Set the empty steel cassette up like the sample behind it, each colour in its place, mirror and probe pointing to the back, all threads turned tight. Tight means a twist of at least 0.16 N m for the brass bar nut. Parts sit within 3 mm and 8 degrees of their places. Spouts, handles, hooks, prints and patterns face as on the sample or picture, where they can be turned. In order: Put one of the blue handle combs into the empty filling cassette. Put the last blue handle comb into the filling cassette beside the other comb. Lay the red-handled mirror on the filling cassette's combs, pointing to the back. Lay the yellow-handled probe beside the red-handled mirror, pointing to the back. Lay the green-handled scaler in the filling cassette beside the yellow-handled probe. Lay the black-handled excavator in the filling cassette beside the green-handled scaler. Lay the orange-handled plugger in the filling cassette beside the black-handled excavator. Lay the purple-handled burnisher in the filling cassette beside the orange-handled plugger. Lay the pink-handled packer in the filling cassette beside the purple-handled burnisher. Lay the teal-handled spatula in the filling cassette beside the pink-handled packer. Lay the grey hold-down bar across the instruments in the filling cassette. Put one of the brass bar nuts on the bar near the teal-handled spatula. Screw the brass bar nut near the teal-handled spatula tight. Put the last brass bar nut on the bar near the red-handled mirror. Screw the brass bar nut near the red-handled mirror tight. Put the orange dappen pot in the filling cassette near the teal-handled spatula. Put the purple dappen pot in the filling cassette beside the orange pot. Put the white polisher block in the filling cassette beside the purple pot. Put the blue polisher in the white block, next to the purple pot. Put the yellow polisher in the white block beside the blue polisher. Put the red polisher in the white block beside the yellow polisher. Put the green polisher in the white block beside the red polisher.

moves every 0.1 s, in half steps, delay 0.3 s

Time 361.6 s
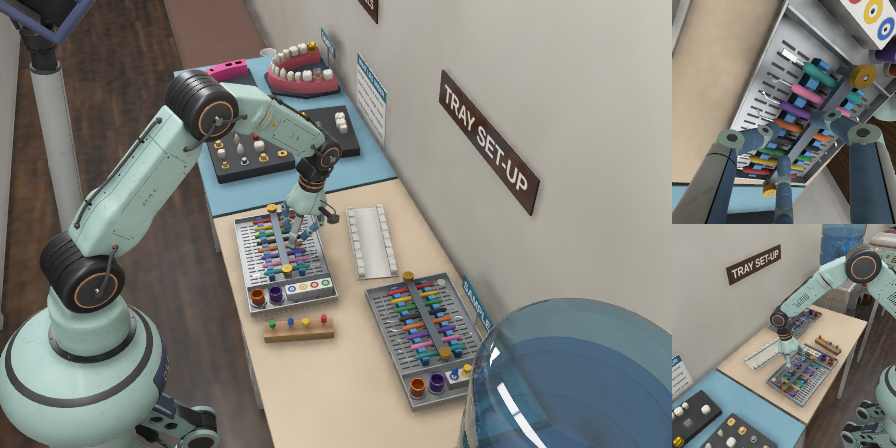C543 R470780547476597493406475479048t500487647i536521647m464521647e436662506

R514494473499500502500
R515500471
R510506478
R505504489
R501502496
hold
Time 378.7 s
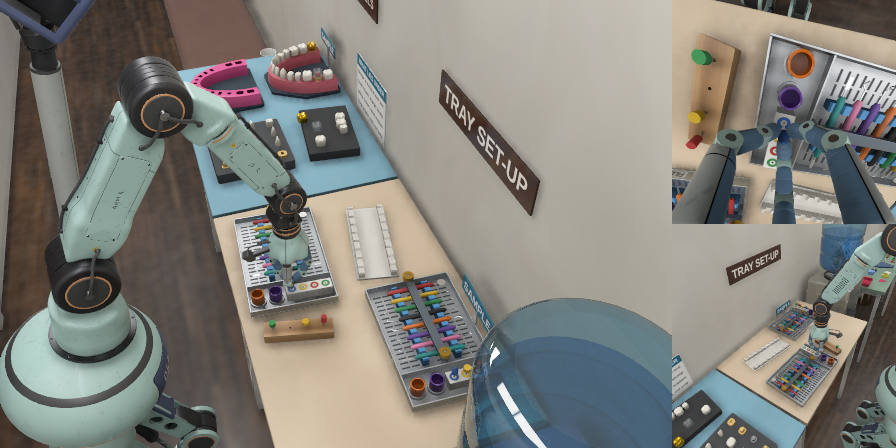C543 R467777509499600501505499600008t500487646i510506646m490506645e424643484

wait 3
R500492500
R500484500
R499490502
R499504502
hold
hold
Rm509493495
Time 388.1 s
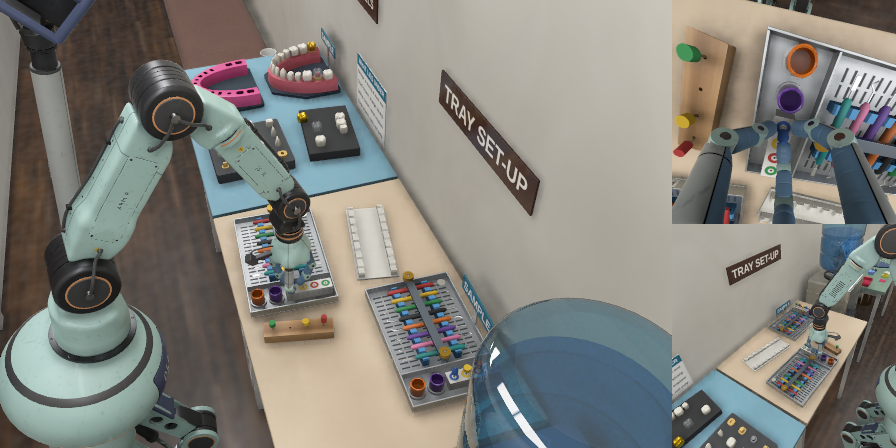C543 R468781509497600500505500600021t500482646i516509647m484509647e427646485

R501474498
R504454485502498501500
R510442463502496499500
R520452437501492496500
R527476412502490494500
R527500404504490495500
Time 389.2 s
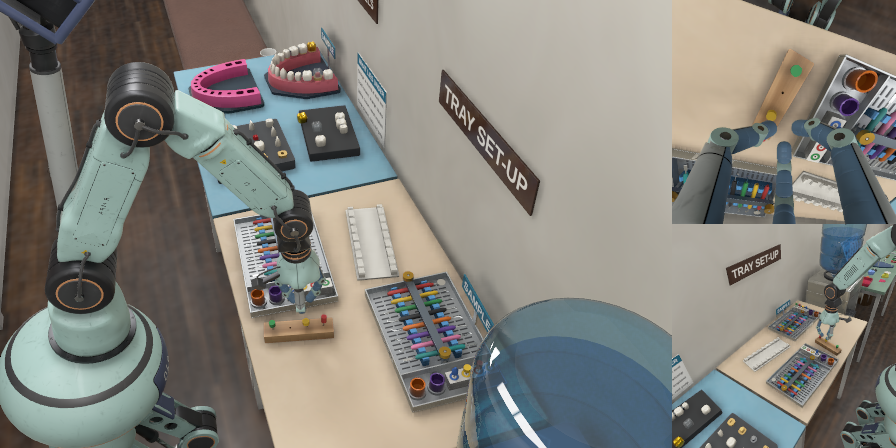C543 R475773484501600505494495600021t500482646i516509647m484509647e422641472

hold
hold
hold
R502510501501500498500t500498501i501501500m498501500
R501520502
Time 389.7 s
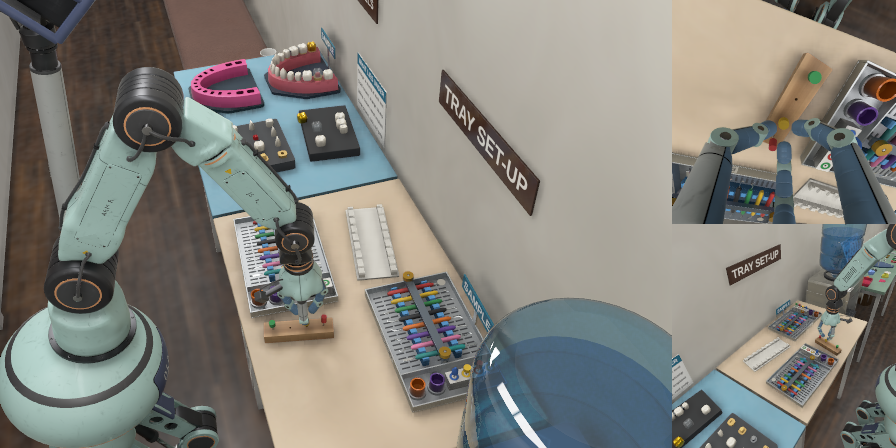C543 R476775482501600504493496600021t500482646i516509647m484509647e424642472

R501526502t500498500
R501528502498500499500
R500524500
R500516500
hold
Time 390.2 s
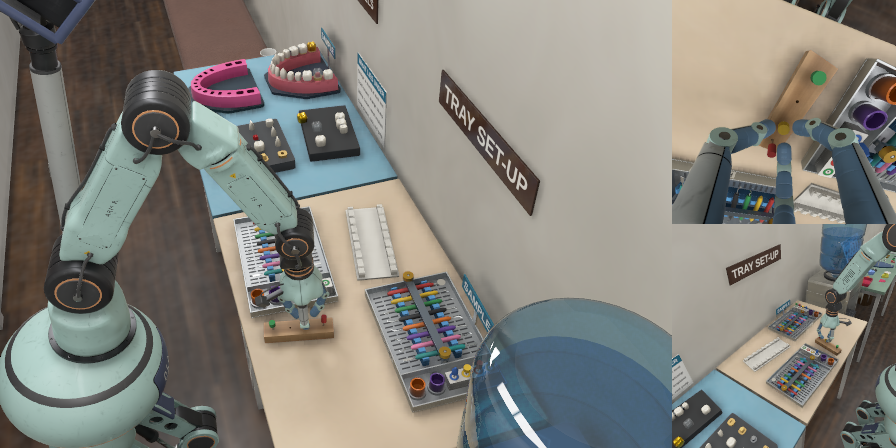C543 R476780483502600504493496600025t500480647i517510647m482510647e428644473

R500502500
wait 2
Rt500505500i495497500m505497500
hold
Rt500505500i495497500m505497500
Rt500501500i498498499m502499499
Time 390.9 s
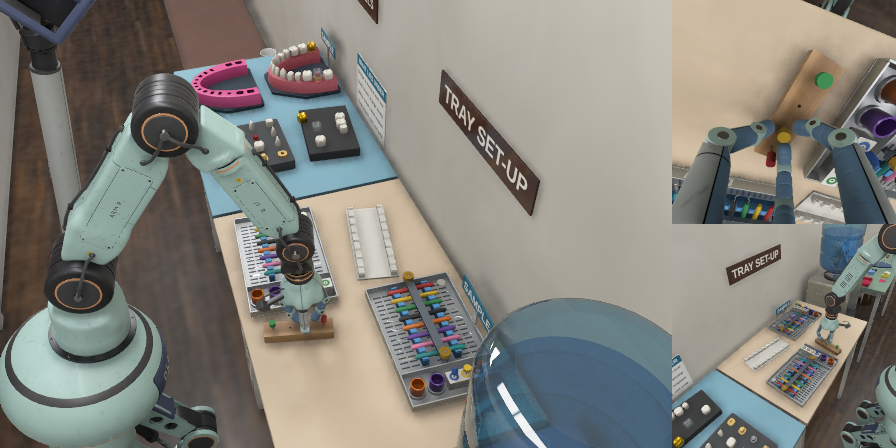C543 R476782483503600503493497600025t500480646i517510647m482510647e429645473

Rt500504498i494496497m506496497
Rt500507496i490494494m510494494
Rt500509496i488493493m512493494
Ri489494494
Rm510494495
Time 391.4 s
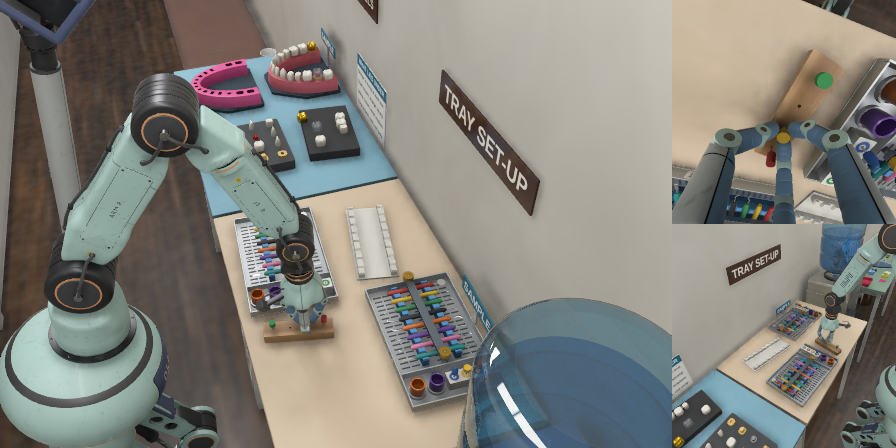C543 R476782483503600503493497600012t500485646i512506646m488507646e429645473

hold
Rm510494494
R500498500
R500490500
R500482500
R500474500
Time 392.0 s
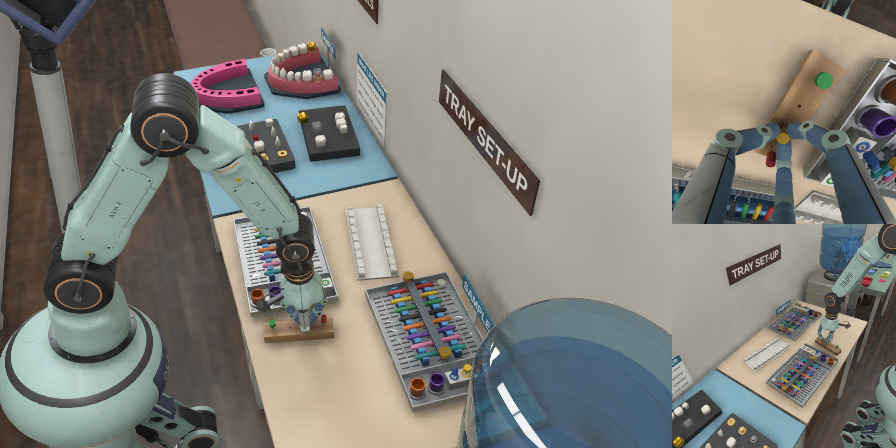C543 R476782483503600503493497600010t500486646i511506646m489507646e429645473

R498470501
R498462514500506500500
R498456530499512502500
R497462555497522503500
R495474577497528503500
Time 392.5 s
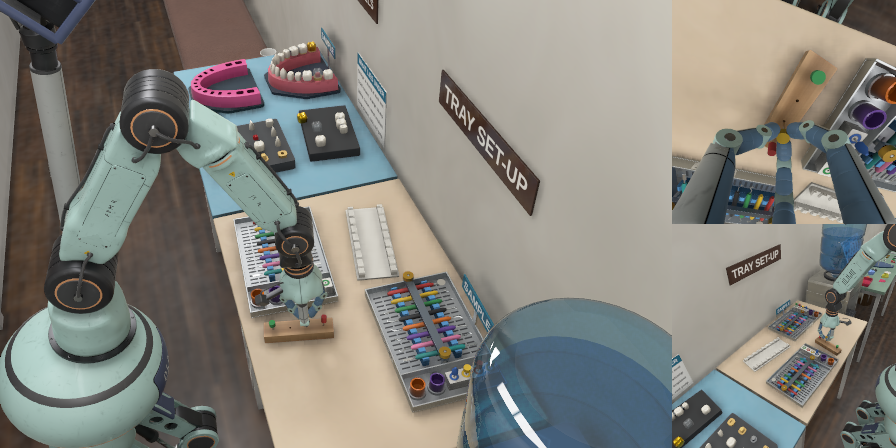C543 R476776483503600503494497600010t500486646i511506646m489506646e423641473

R494490586497532503500
R495504582497532503500
R495520569499526504500
R495530553499520502500
R498528530500512500500
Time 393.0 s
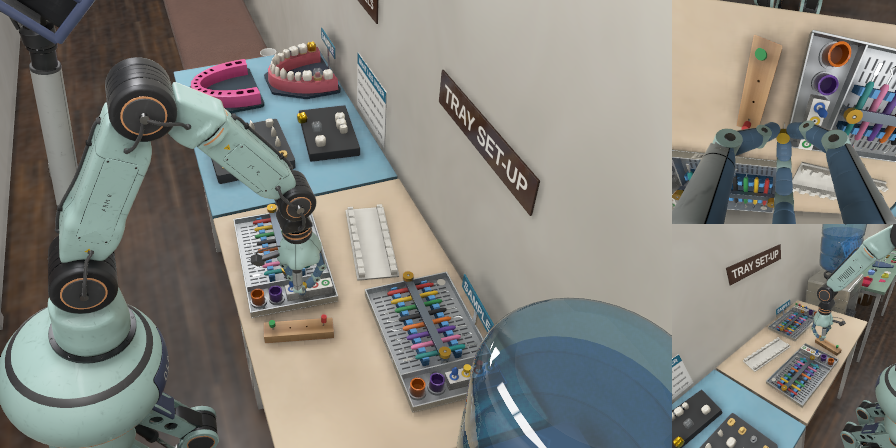C543 R474769501501600500517500598010t500486646i511506646m489506646e421641480

R499522512502506501500
R499512502
hold
hold
hold
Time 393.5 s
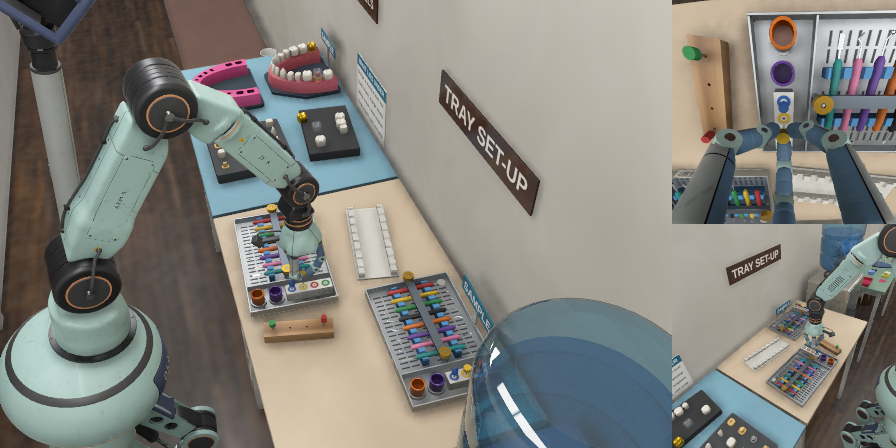C543 R474775511499600499530501595010t500486646i511506646m489506646e426645485

hold
R501506498498500499500
R501508498
R500506500
hold
hold
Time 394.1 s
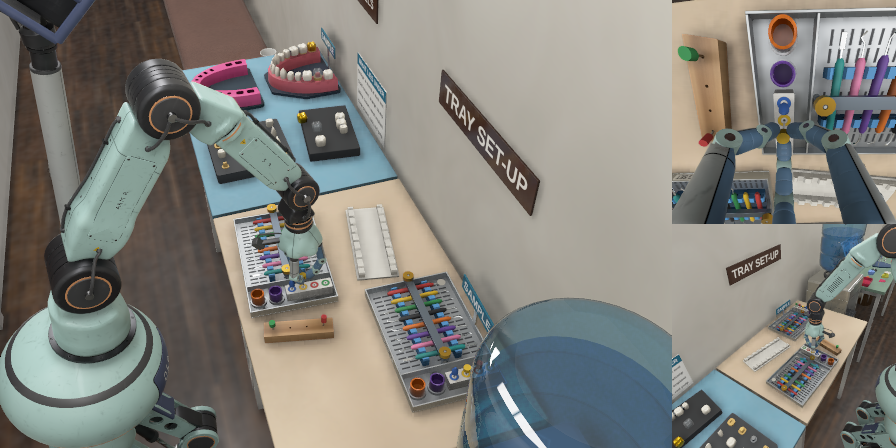C543 R474776510499600499530502595010t500486646i511506646m489506646e426645485

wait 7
R499502502
hold
R500502500
hold
R500502500
R500504500
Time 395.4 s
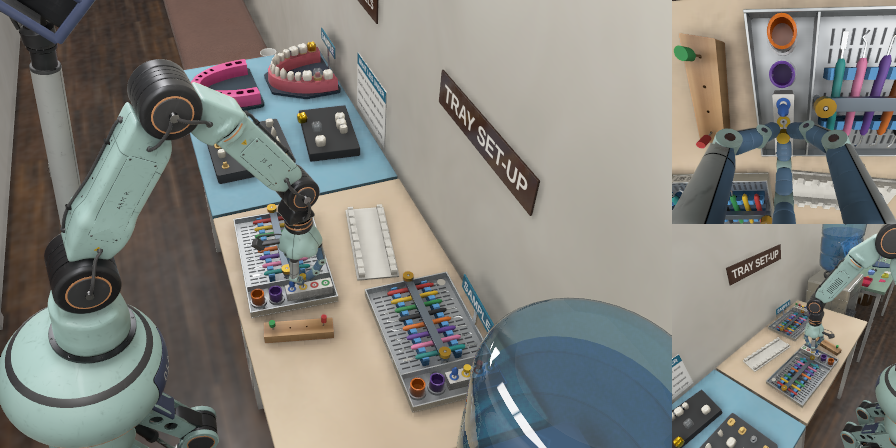C543 R474777511500600499530502595010t500486646i511506646m489506646e427646485

R500506500
R500508500
R500508500
R500510500
R500510500
R500510500
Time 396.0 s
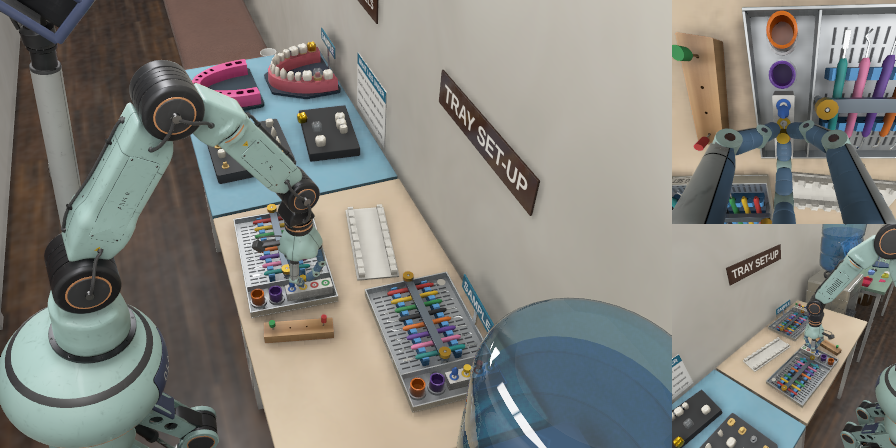C543 R474779511499600499530502595010t500486646i511506646m489506646e428646486

R500508500
R500506500
hold
hold
hold
